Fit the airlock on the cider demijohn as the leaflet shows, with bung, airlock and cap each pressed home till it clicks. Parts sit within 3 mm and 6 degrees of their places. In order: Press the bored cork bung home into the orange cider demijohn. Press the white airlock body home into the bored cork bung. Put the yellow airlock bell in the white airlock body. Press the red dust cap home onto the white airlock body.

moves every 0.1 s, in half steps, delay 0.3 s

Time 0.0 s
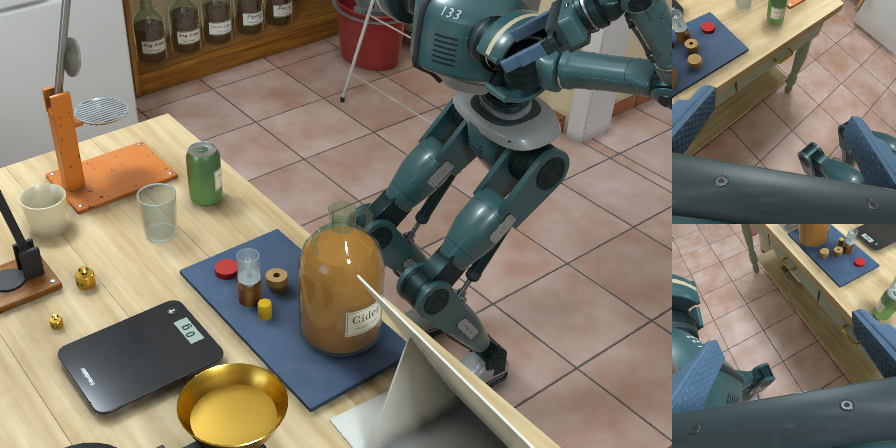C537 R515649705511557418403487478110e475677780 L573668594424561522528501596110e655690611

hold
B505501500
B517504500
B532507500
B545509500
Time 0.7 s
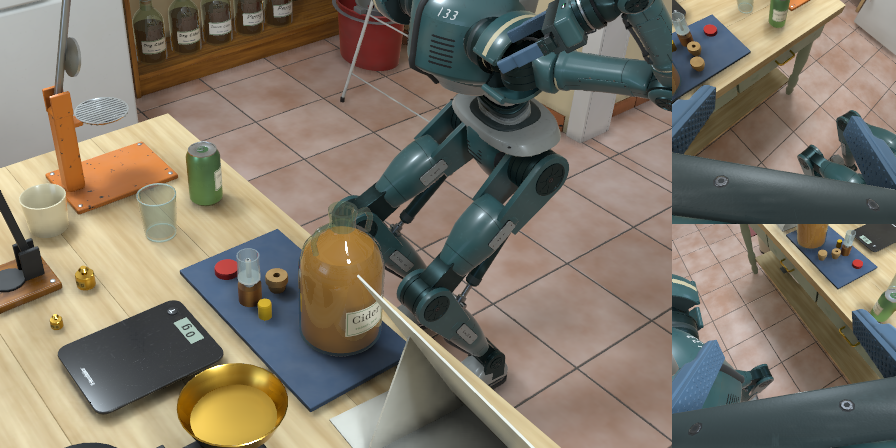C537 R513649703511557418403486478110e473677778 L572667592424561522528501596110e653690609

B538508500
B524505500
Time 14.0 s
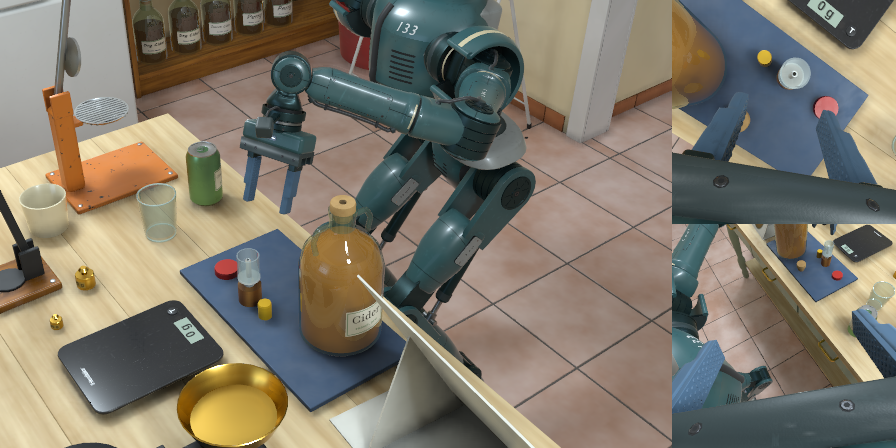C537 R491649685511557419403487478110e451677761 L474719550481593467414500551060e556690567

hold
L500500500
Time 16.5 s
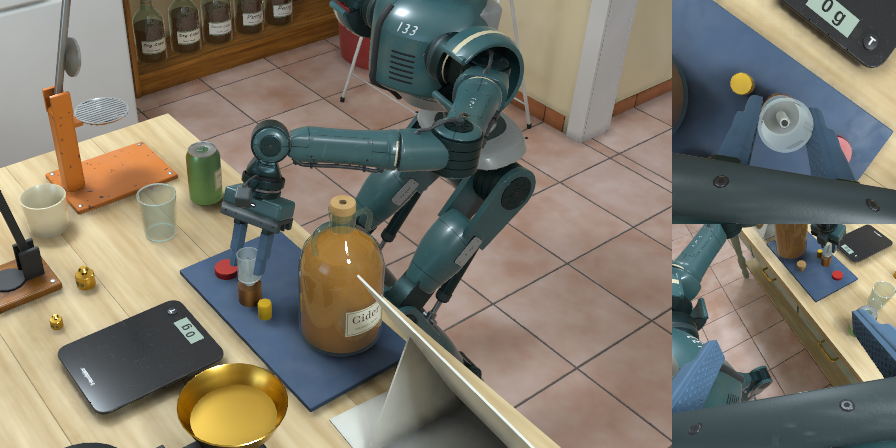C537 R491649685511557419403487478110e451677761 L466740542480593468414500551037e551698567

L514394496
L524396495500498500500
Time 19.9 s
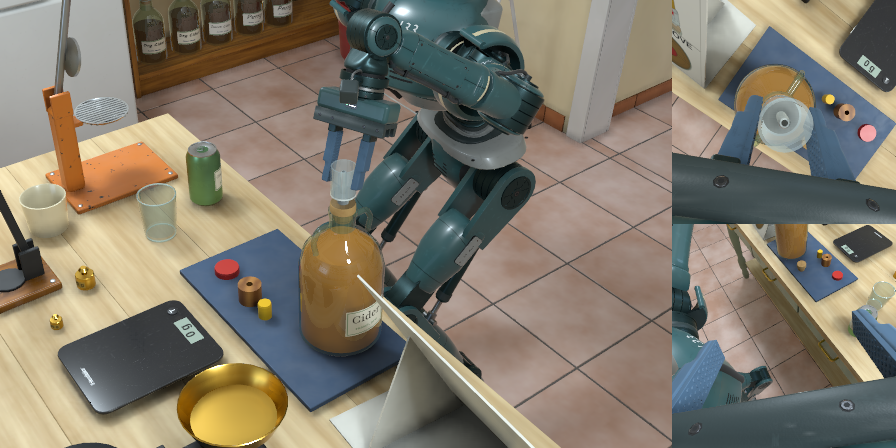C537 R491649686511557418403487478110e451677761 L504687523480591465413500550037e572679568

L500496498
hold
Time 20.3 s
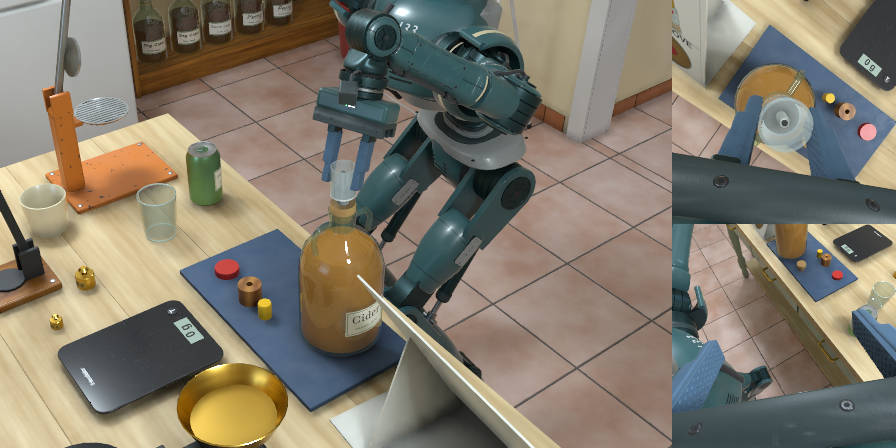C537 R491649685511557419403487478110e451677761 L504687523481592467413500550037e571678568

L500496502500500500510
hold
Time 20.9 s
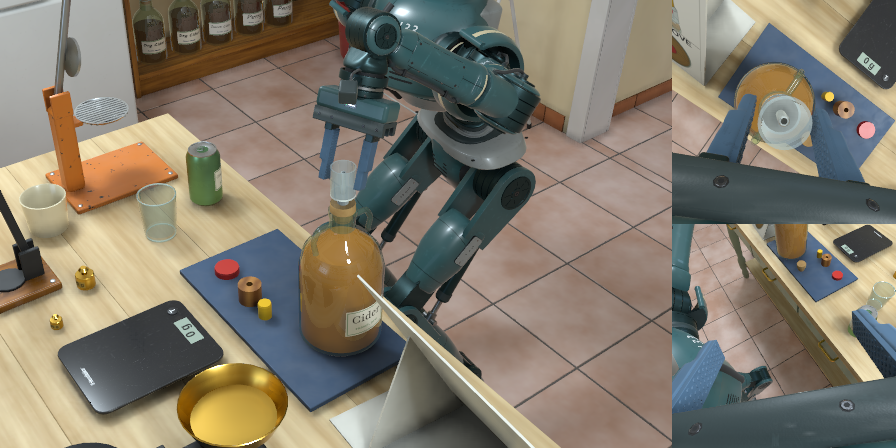C537 R491649685511557419403487478110e451677761 L504687523480592467413500550047e570678569

L487436528500484500500
L454446534500482500500
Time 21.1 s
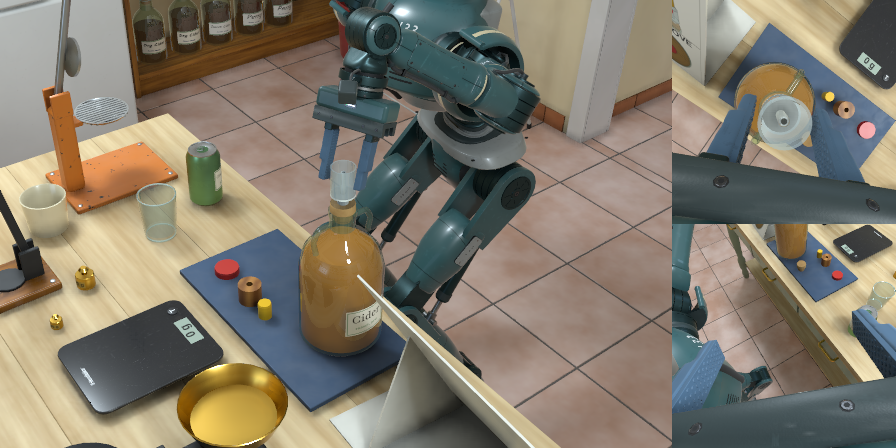C537 R491649685511557419403487478110e451677761 L504687523481592467413500550047e570678569

L425472535500482498497
L413500534498480498497
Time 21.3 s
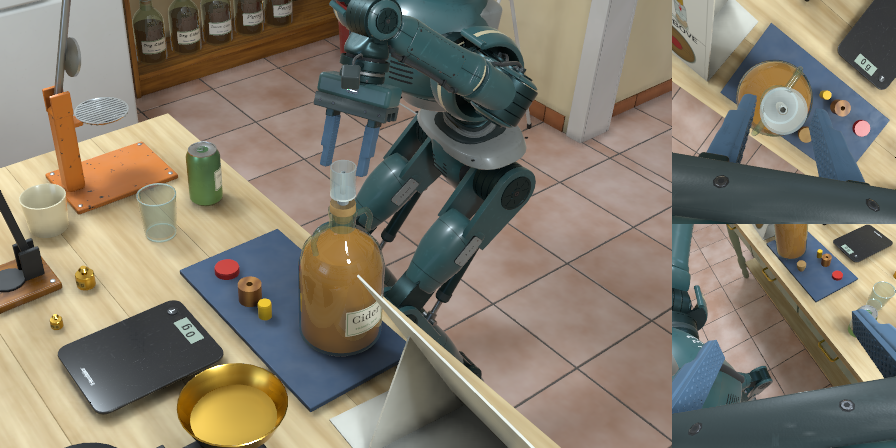C537 R491649685511557419403487478110e451677761 L505680525482592467411499546047e569675570

L415530532498480500500
L427556527498482502500
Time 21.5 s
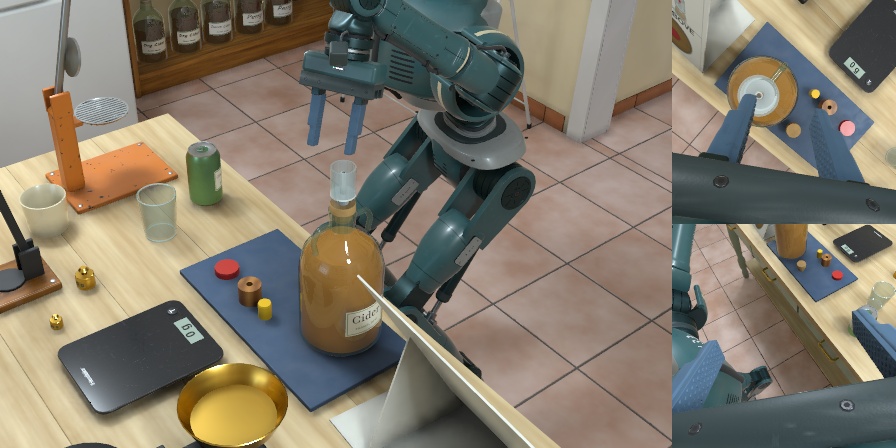C537 R491649685511557419403487478110e451677761 L498675529484593466408499540047e562671573

L442576521500482500500e474522499
L455588515500482500500
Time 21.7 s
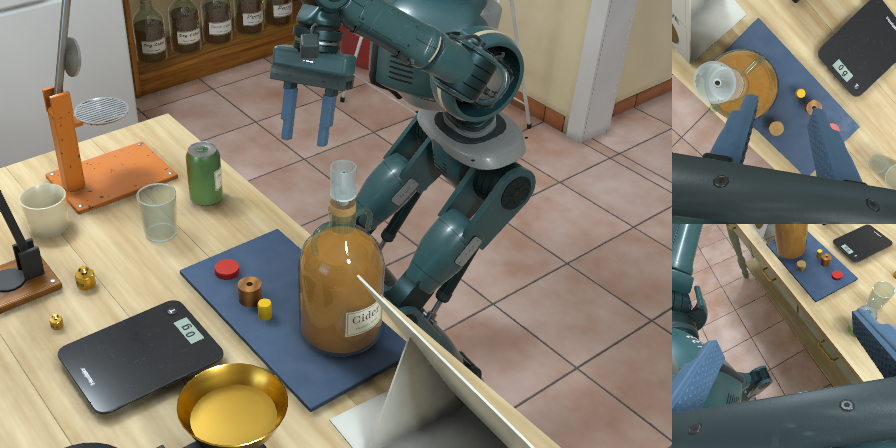C537 R491649685511557419403487478110e451677761 L488676533488592464405500533044e553668576

L467594512500482502500
L477600509500482502500
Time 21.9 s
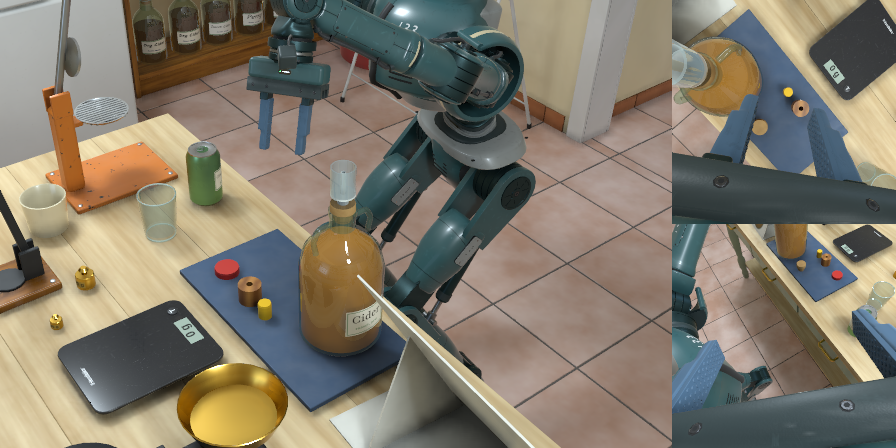C537 R491649685511557419403487478110e451677761 L481684536490592463403500526044e548670577

L485600506500480500500
L490602503500480500500
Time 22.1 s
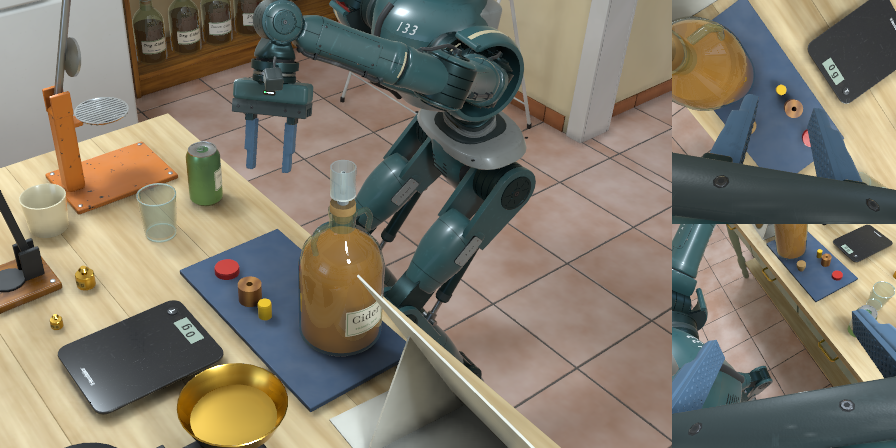C537 R491649685511557419403487478110e451677761 L477691537493592463402500520044e546673576

L494602503500482500500
L496602502500482500500
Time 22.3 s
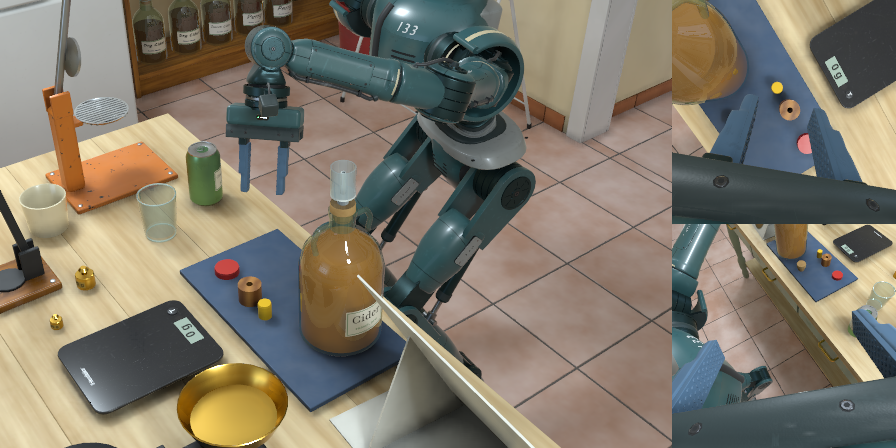C537 R491649685511557419403487478110e451677761 L474705539495592462401500511044e546677574

L498592500500484500500
L502580500500486500500
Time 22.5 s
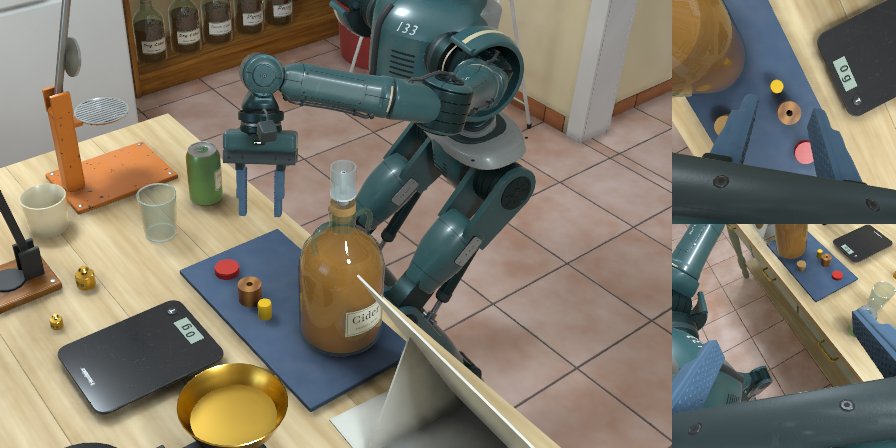C537 R491649685511557419403487478110e451677761 L473716539499592462400500503044e545682573

L502554500500490500500
L500524500
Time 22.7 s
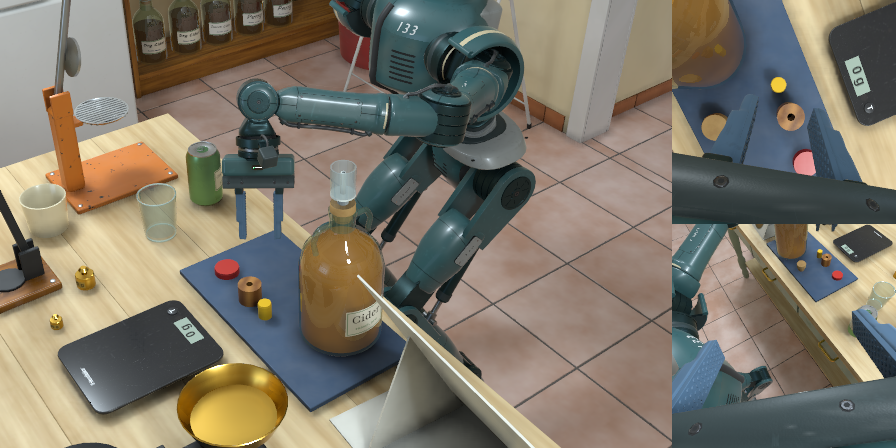C537 R491649685511557419403487478110e451677761 L473724539501592462400500498044e545687571

hold
hold
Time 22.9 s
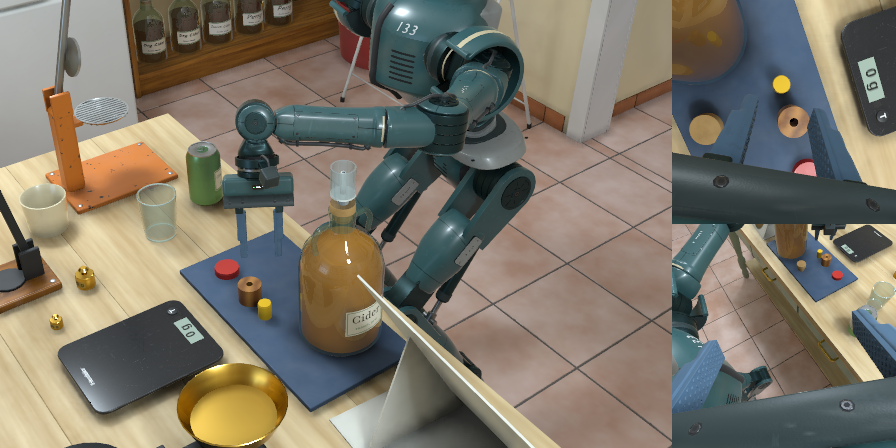C537 R491649685511557419403487478110e451677761 L473734539503592462400500492044e545690570

hold
L501524490500500500491
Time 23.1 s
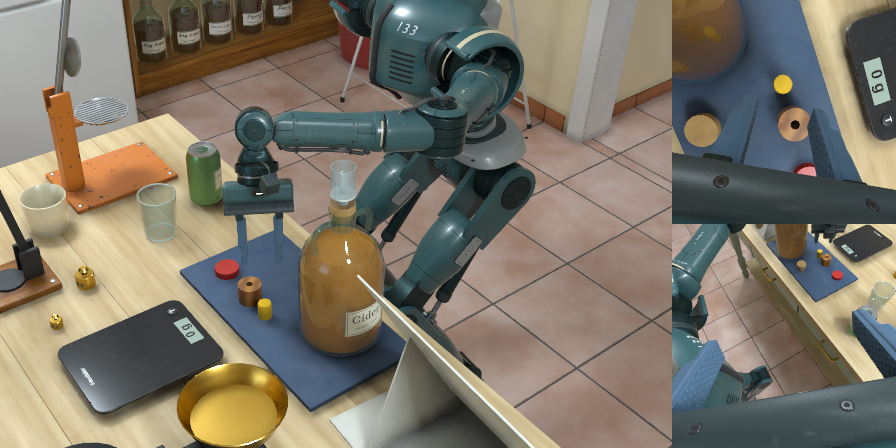C537 R491649685511557419403487478110e451677761 L473737539504592462400500491044e545692570

L504550479
L505564473
L503562473
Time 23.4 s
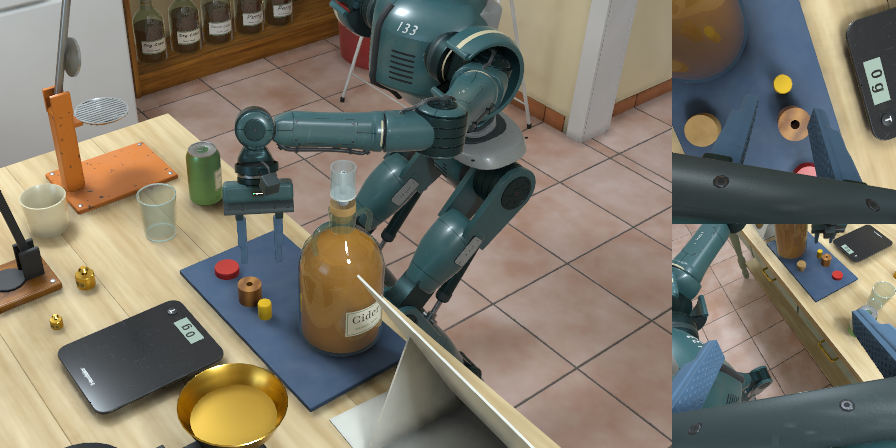C537 R491649685511557419403487478110e451677761 L473737539504592462400500491044e545692570

L503550477
L502536486
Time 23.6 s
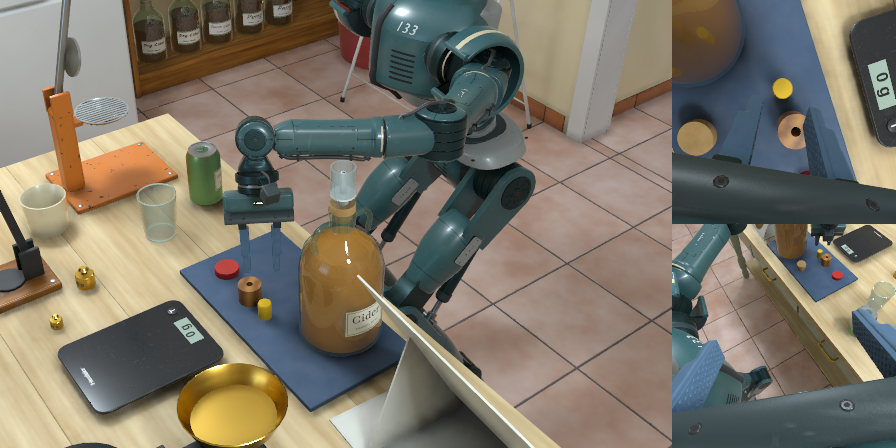C537 R491649685511557419403487478110e451677761 L473742537504592462400500491035e545694570

L501518492
hold
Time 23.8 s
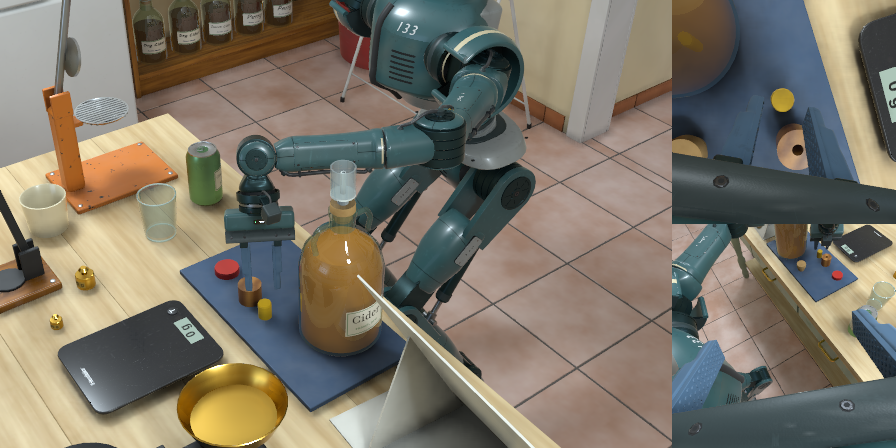C537 R491649685511557419403487478110e451677761 L474749534504592462400500490035e545697569

hold
L500500502500500500465
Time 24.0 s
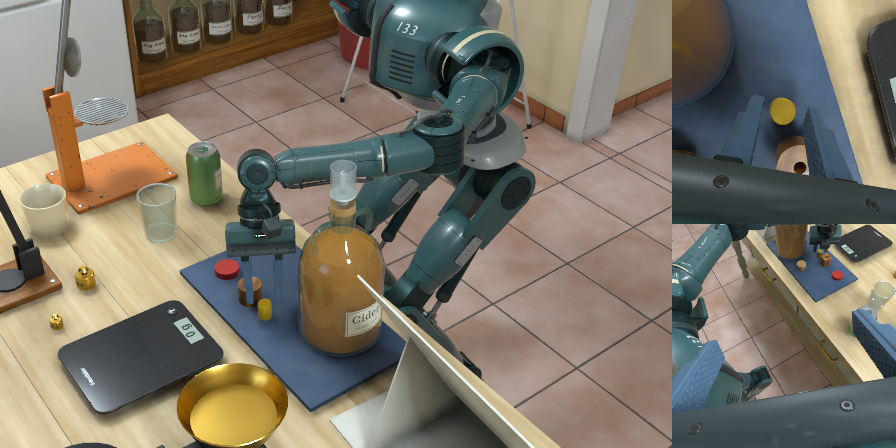C537 R491649685511557419403487478110e451677761 L474753532504592462400500490035e545699569

hold
hold
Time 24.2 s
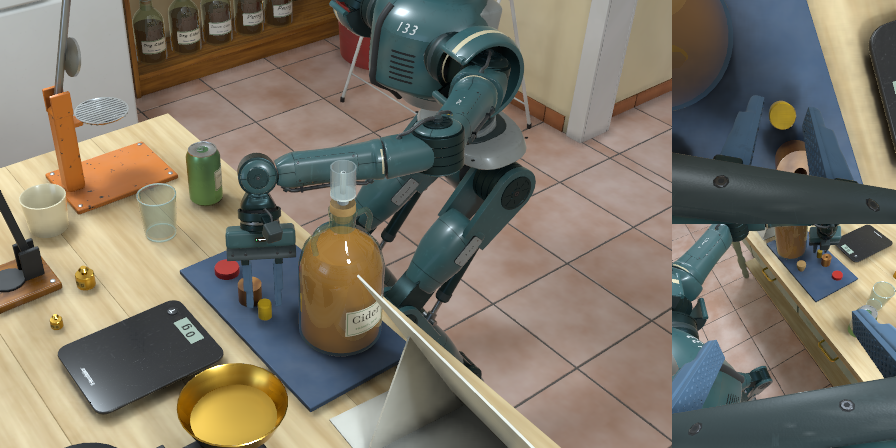C537 R491649685511557419403487478110e451677761 L474754532504592462400500490035e545699569

hold
hold
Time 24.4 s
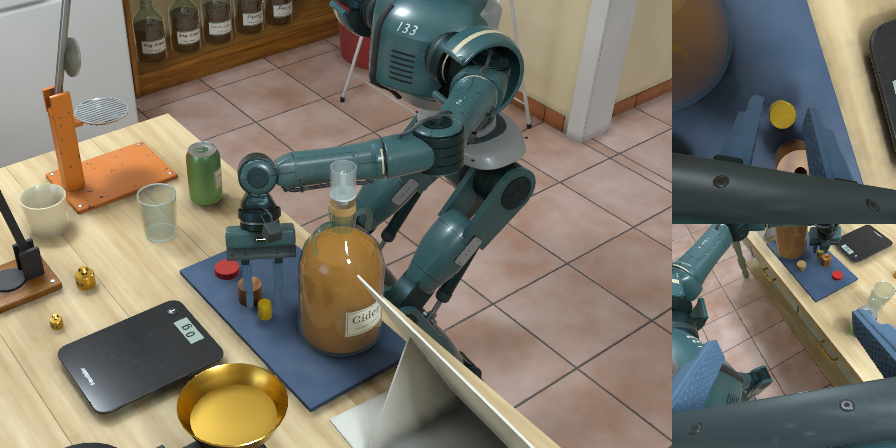C537 R491649685511557419403487478110e451677761 L474754532504592462400500490032e545699569

hold
hold
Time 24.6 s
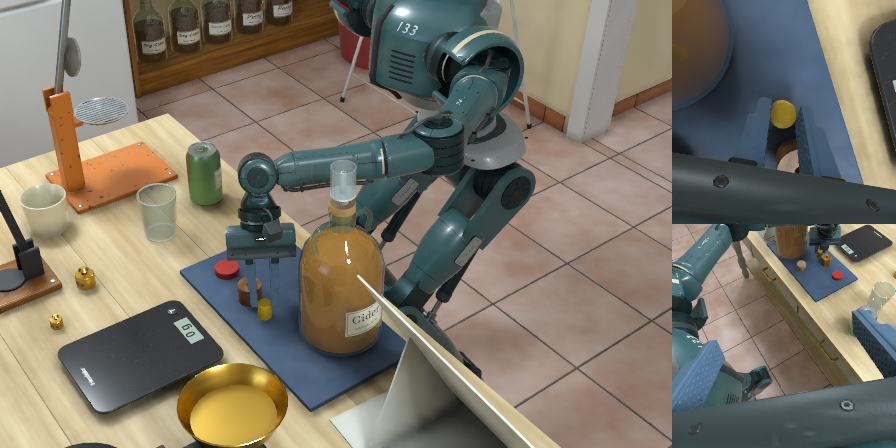C537 R491649685511557419403487478110e451677761 L474754532504592462400500490022e545699569

hold
L500466500
L500430500e500466504
L496408500500504502500e499456506
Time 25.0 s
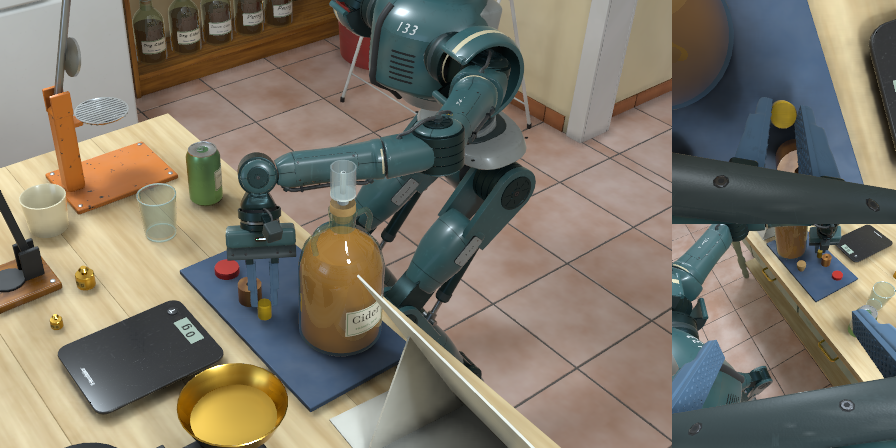C537 R491649685511557419403487478110e451677761 L474754532504592462400500490022e545699569

L494404501500510500500
L492400501500514500500
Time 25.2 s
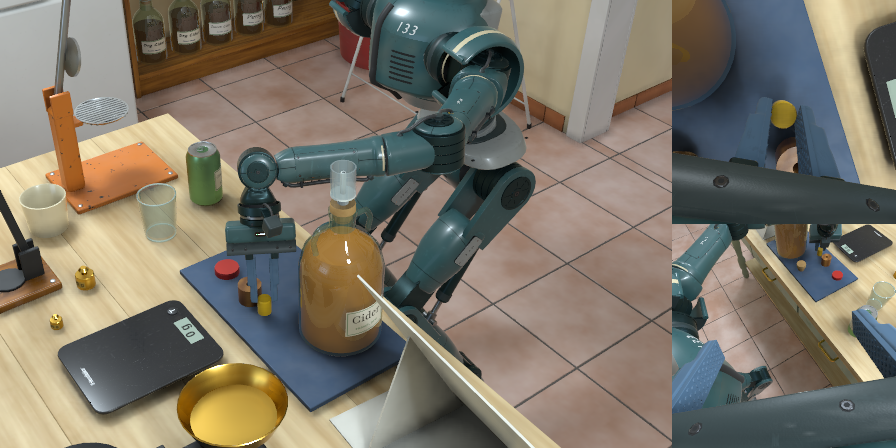C537 R491649685511557419403487478110e451677761 L474749532504592462400500490022e545698569

L490400501500518500500
L494400501500520498500
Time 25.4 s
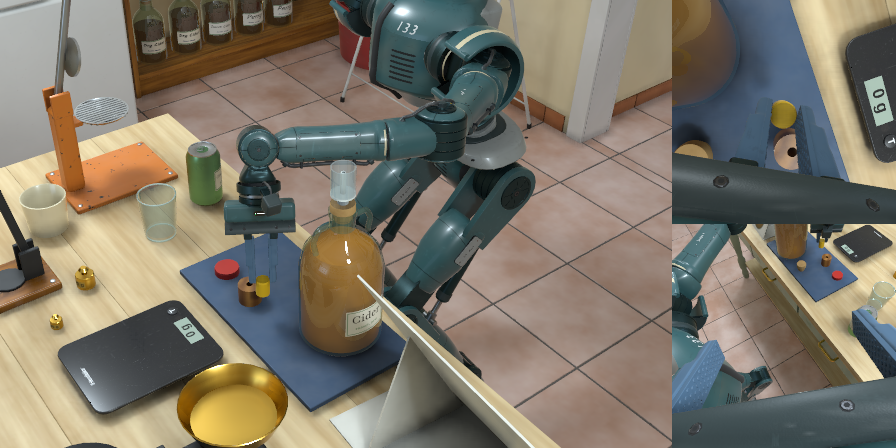C537 R491649685511557419403487478110e451677761 L473738532502592462400500493022e545693570

L496398500500520500500
L500402500500518500500
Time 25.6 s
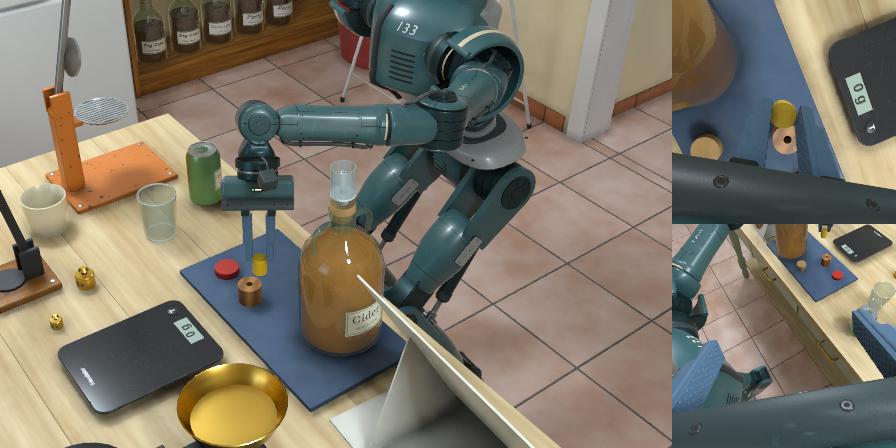C537 R491649685511557419403487478110e451677761 L472727532500592462400499499022e544689571

L506400499500520500500
L514402500500520500500
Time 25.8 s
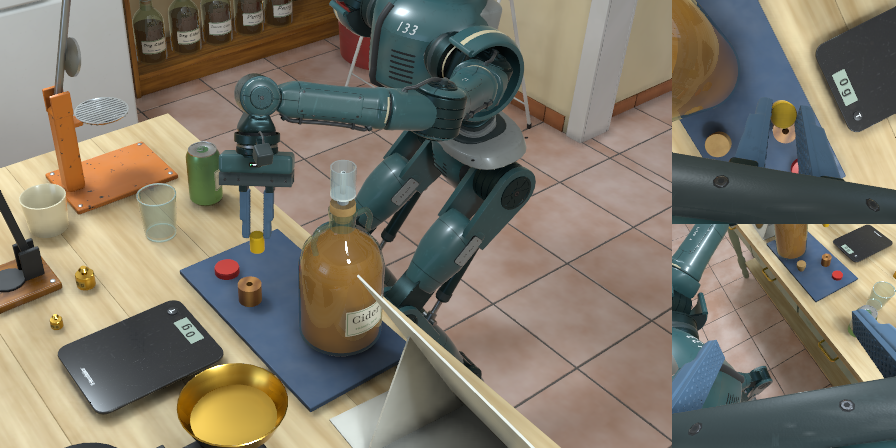C537 R491649685511557419403487478110e451677761 L472716532497592462400500507022e543684573

L522402499500520500500
L534406500500520500500
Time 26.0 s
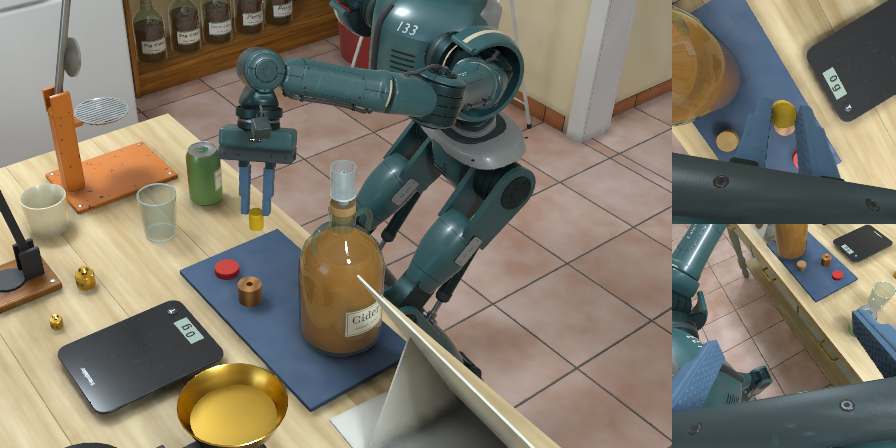C537 R491649685511557419403487478110e451677761 L472705532494593462401500515022e542680575

L544414501500518500500
L558422499500518500500
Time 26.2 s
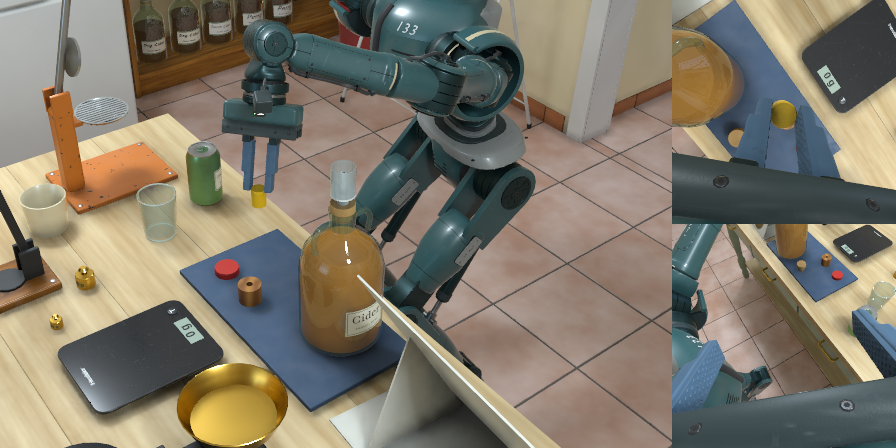C537 R491649685511557419403487478110e451677761 L474694532491593463403500522022e542675577

L570434500500520498500
L580454499500520498500
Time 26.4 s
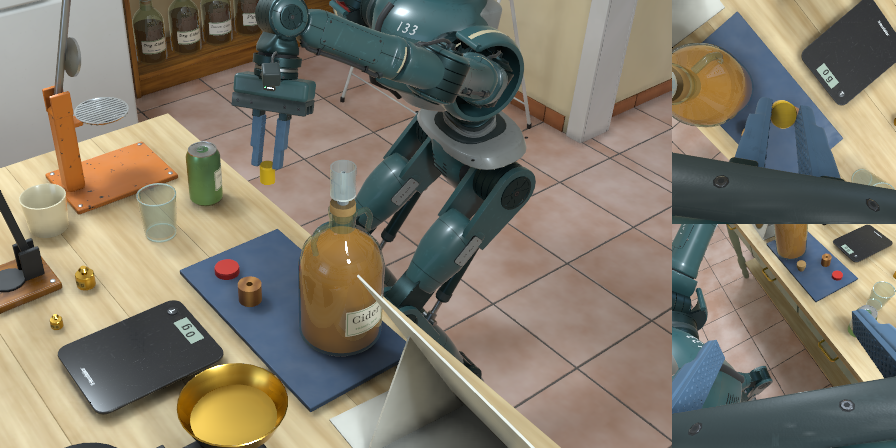C537 R491649685511557419403487478110e451677761 L478684532488592464405499530022e543671579

L584468498502518500500
L576482499502516500500e570502482
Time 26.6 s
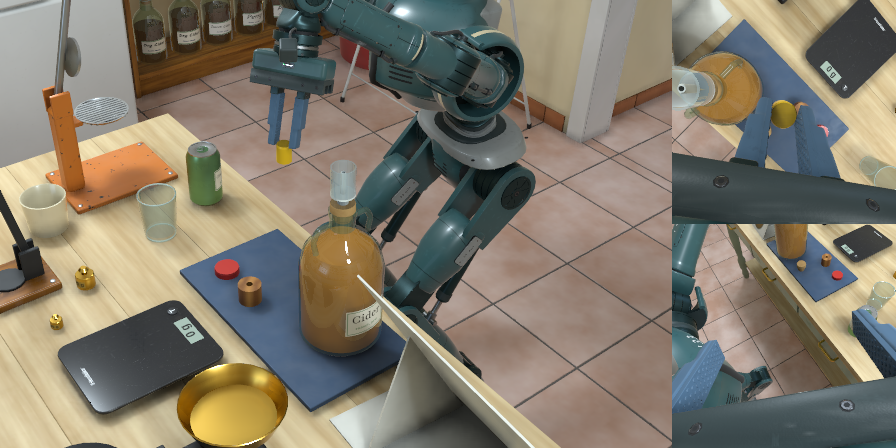C537 R491649685511557419403487478110e451677761 L483677532486592464406499535022e547667579

L560492499500512500500e561498489
L532498500500506500500e534500496
